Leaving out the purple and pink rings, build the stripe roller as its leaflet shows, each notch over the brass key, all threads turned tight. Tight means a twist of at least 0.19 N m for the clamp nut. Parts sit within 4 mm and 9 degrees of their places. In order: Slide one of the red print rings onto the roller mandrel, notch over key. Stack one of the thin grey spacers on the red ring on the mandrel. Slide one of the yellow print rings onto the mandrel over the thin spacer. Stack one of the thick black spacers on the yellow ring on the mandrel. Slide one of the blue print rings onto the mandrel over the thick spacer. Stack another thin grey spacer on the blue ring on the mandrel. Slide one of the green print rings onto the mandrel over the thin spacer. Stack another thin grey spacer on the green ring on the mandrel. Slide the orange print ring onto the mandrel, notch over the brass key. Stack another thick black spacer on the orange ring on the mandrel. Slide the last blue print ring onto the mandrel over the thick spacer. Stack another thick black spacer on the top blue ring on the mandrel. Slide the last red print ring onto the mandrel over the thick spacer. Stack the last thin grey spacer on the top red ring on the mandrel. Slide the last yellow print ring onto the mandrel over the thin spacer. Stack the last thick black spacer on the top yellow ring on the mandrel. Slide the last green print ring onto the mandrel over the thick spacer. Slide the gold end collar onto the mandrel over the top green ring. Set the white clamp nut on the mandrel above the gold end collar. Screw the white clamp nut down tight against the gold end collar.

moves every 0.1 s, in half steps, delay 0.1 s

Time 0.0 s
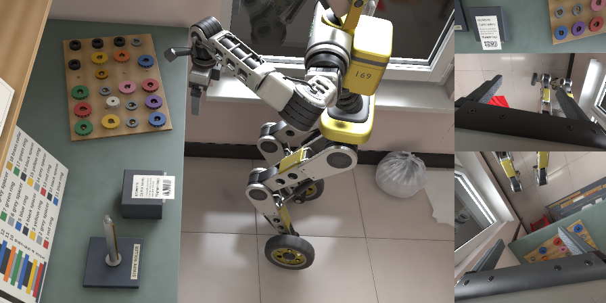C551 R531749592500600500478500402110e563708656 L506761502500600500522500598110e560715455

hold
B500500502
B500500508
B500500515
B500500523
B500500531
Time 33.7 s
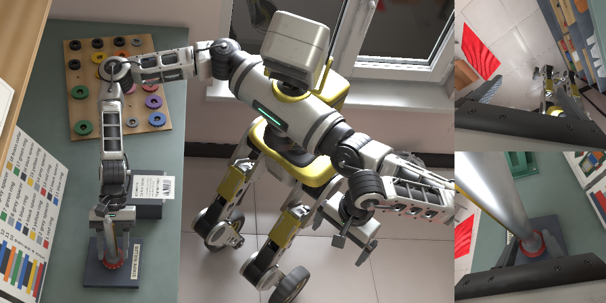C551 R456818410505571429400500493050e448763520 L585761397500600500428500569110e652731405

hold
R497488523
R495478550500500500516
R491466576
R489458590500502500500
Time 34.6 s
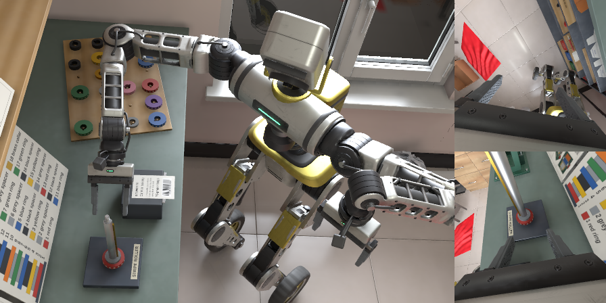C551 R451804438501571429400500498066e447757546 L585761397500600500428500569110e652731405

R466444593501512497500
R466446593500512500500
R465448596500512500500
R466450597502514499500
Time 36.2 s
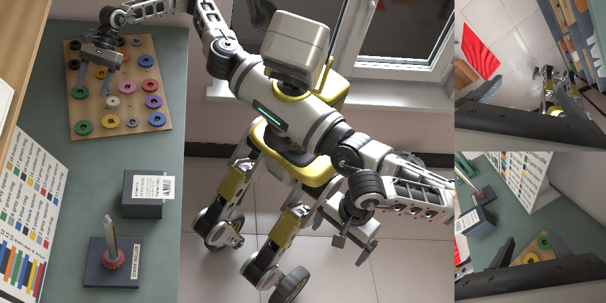C551 R427787526473570434407500538066e499758603 L585761397500600500428500569110e652731405

R485536607502514499500e550516509
R487540606502514499500
R487542606500512500500
R487542606500512500500
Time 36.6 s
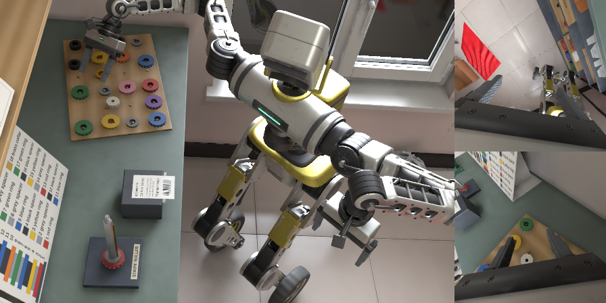C551 R424794549467571437412501547066e510761605 L585761397500600500428500570110e652731405

R487542606501514502500e526520500
R489542605502514499500e514520498
R489542605502514499500e506518498
R488542603502514499500e497516497
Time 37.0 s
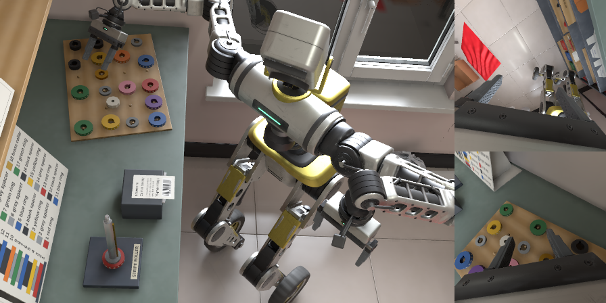C551 R421803572461571441417501555066e515765605 L585761397500600500428500569110e652731405

R488540599500512500500
R488536592500512500500
R490532574500510500500
R493522555503508501500
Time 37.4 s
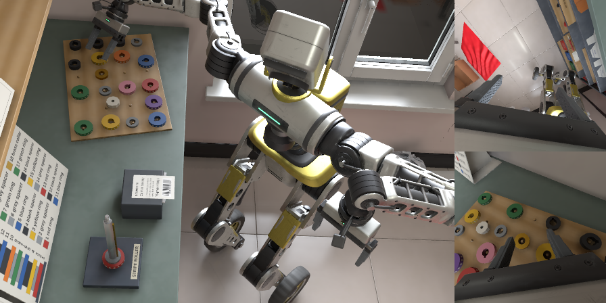C551 R419812592456571444422501562066e513768604 L585761397500600500428500569110e652731405

R496514537
R498510525500504500500
R497506514
R497504508
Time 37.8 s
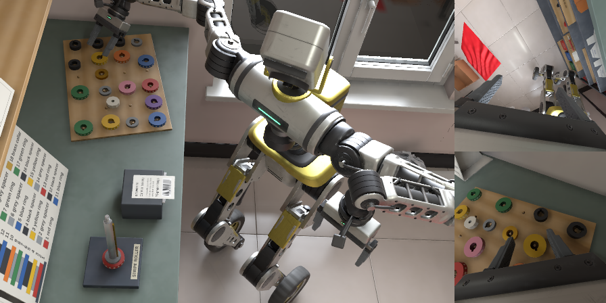C551 R418815600454571446424500565066e510769604 L585761397500600500428500570110e652731405

hold
R501500502
hold
hold
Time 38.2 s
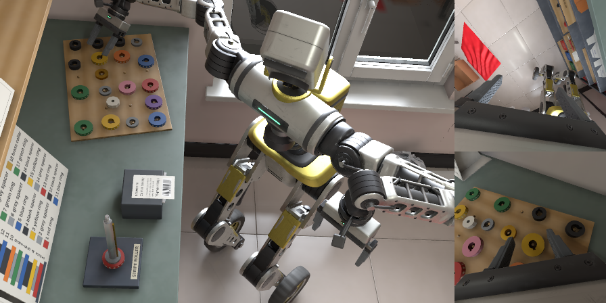C551 R418815600454571446424500565066e510770604 L585761397500600500428500570110e652731405

R500516496
R501532493502500499500
R502540495
R501538497
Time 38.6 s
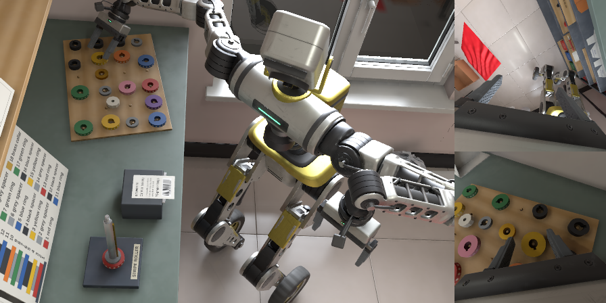C551 R418819600454571447424500565066e510771603 L585761397500600500428500569110e652731405

R500528500
R500518500
hold
hold
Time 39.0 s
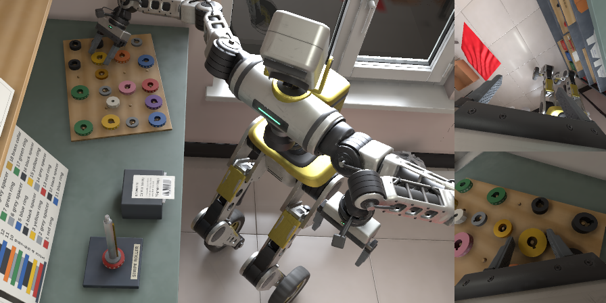C551 R418825599454571447424500565066e509773603 L585761397500600500428500569110e652731405

R500500500
R500500500500502500460
R500500500500502500460
R500500500500500500490
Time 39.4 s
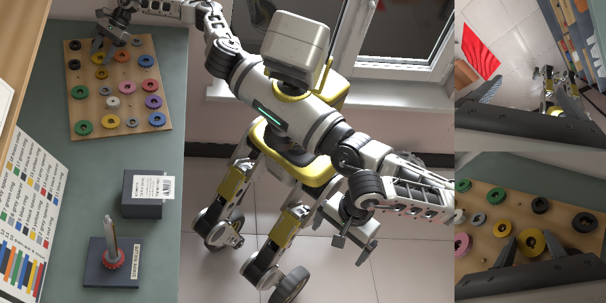C551 R418825599454571447425500566055e510773603 L585761397500600500428500569110e652731405

R500500500500500500490
R500500500500500500490
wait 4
R501476497e507498501
R501450491
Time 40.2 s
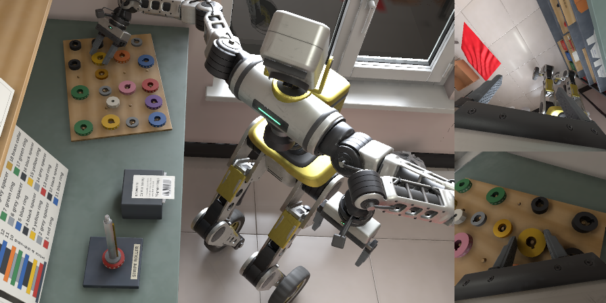C551 R418823599454571447425500566055e510773603 L585761397500600500428500569110e652731405

R500434465500504500500
R497430436500510500500
R496436415501514502500
R496448406498514501500
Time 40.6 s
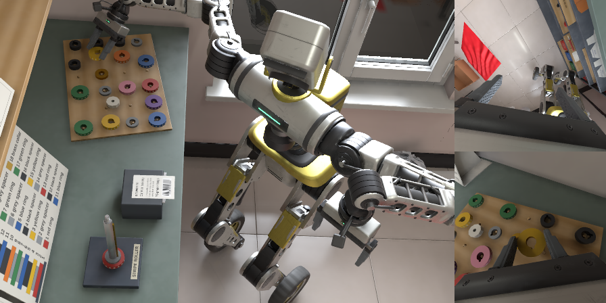C551 R418810590451571450428500569055e514768604 L585761397500600500428500569110e652731405

R497454401498514501500e513470505
R496458399498514501500
R495458398498514501500
R495458398498514501500
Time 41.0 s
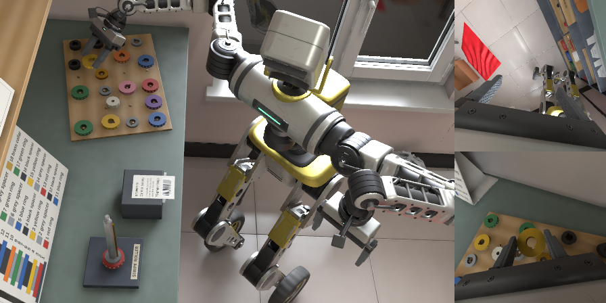C551 R417801569446571455436499577055e518761606 L585761397500600500428500569110e652731405

R498458399500516500500e469450498
R498458399500516500500e459460496
R498460399497516499500
R500462398497516499500
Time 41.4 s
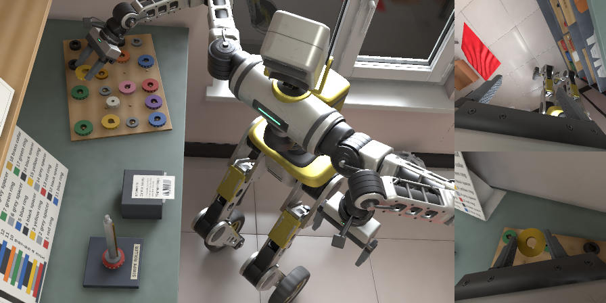C551 R416792547441571462444499583055e512750606 L585761397500600500428500569110e652731405

R504464398500516500500
R507462399498516501500
R509464398498518501500
R511468399498518501500
